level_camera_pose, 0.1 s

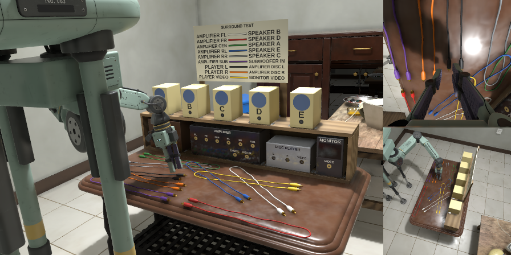R -105 503 1223, 20 98 -10, 44 0 90, 23. Base. Camera 562, -2 28 96, 100 8 0
R474626556520598490544500590023 B500500500

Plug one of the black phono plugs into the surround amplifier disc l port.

R473631556520598491542500591023
